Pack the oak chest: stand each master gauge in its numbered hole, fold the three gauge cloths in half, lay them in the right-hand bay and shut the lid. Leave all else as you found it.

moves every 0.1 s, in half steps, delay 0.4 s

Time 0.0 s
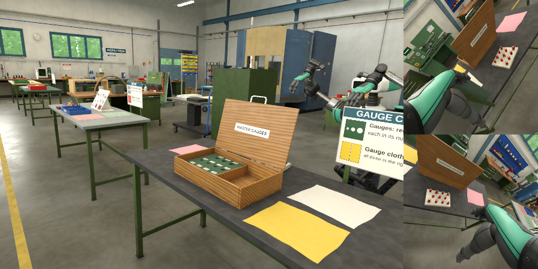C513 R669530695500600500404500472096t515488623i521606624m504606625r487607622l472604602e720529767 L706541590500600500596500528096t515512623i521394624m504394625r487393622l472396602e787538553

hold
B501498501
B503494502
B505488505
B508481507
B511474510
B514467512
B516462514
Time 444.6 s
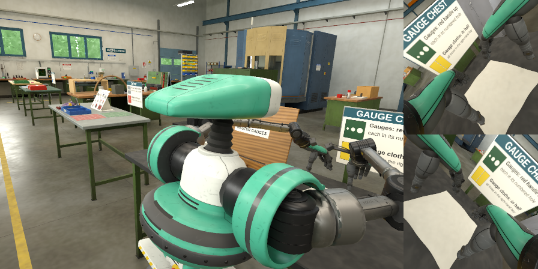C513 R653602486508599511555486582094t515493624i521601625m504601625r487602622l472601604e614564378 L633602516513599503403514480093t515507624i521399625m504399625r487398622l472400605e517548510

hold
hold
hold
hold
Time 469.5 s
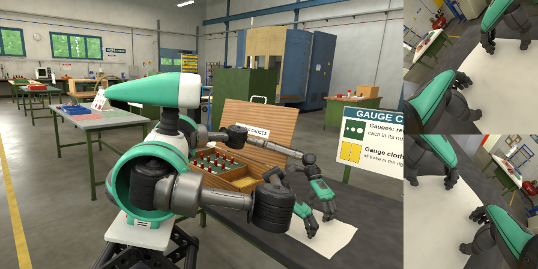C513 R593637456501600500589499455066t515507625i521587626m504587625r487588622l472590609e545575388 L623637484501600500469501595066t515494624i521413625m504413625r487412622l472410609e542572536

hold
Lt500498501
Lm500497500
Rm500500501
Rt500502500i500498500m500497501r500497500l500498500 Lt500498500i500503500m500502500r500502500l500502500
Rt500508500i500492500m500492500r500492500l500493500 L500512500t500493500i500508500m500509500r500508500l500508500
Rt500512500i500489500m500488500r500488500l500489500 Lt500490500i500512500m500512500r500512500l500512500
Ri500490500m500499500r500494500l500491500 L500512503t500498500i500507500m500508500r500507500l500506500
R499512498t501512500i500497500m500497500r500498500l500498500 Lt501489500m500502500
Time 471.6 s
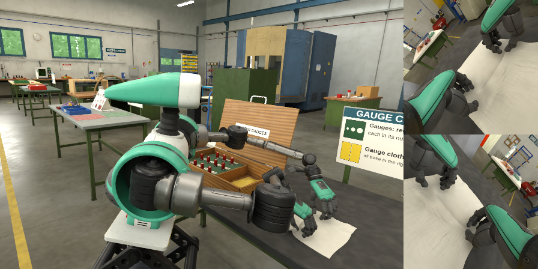C513 R594637456502600499589497455015t516538621i520561623m504574625r488566622l472568609e545575388 L623637484501600499469501595032t515475623i521429625m504427625r487425622l472423609e542572536

Lt499505501m500501500
Ri500499500m500498500 Li500499500
hold
Rt500498501i500500501m500499500r500499500l500499500 Li500501500
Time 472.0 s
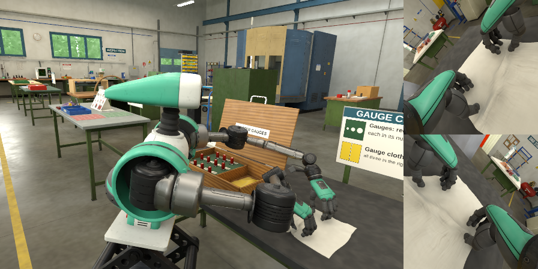C513 R594637456503600499589497455022t515531623i521564624m504571625r488562622l472564609e545575388 L623637484501600499469501595041t515480624i521424626m504425625r487425622l472423609e542572537

Rt500497501 Lt499503500i500503500
Li500504499
Rm500499500r500499500l500499500 Lt499502500
hold
Rr500499500
L500498503497500500500t498502500
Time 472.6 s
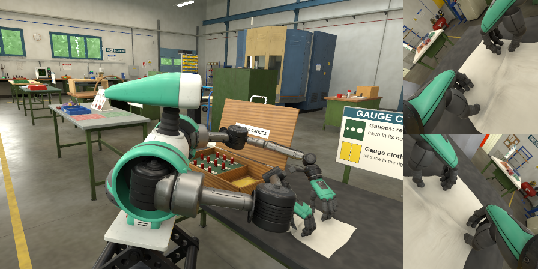C513 R594637456503600499589497455020t515531623i521563625m504568625r488562622l472564609e545575388 L623637484501600499469501595043t515482625i521423626m504425625r487425622l472423609e542572536

L498492504494500499500t498501500
L495490509492500499500
Rm500499500 L489492516488500497500t501498500
Rl500499500 L488502514
L493510508
L498514501
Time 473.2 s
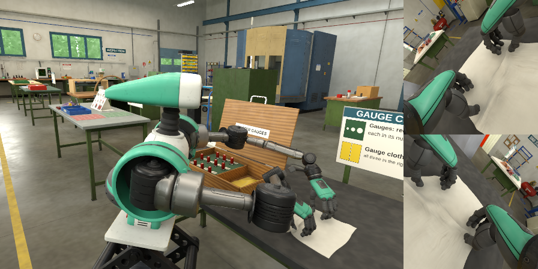C513 R594637456503600499589497455020t515531623i521563625m504567625r488560622l472563609e545575388 L623637484501600498469502595042t514483625i521426625m504425625r487425622l472423609e541572537

L501514502
Lt500499500
R500502500 L500514500498500501500
Rr500499500 L500514500
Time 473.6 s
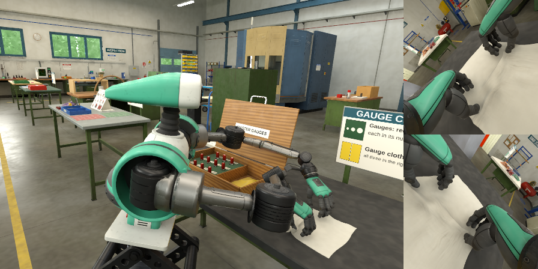C513 R594637456503600499589497455019t515531623i521563625m504567625r488560622l472562609e545575388 L621637486502600492469508595041t515481625i521426625m504425625r487425622l472423609e539573541

hold
hold
L500514497
L504514495t499499500
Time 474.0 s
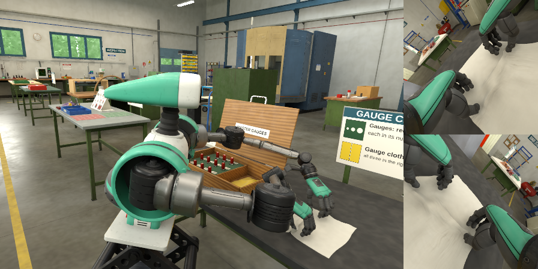C513 R594637456503600499589497455020t515530623i521564625m504566625r488560622l472562609e545575388 L621637487503600492468508594040t515481624i521426625m504425625r487425622l472423609e539574541

L507514489
L511514484
L514516482t498495500
L514516482t497492499
L515516481t496488499
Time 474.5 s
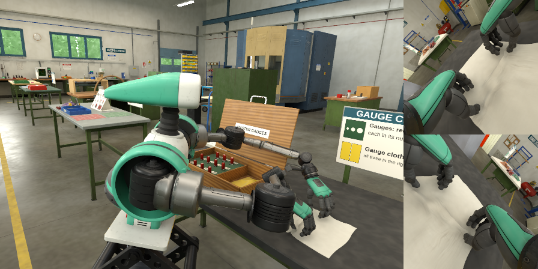C513 R594637456503600499589497455020t515530623i521564625m504566625r488559622l472562609e545575388 L622637486502600492468508594042t516482624i521426625m504425625r487425622l472423609e539574540

L517516479t494483499
L517516479t494480498
L514516482t493478498
L511516484t493476497
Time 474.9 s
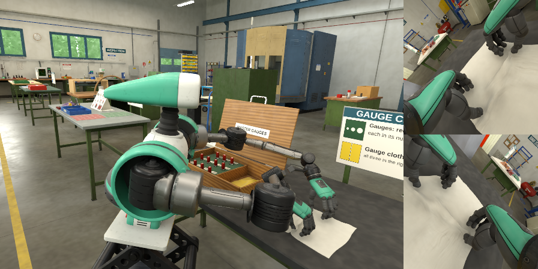C513 R594637456503600499589497455020t515530623i521564625m504566625r488559622l472562609e545575388 L623637484502600493468507594052t519493625i521426625m504425625r487425622l472423609e541574537

L509514488t494475497
Lt495476496
L504514492
hold
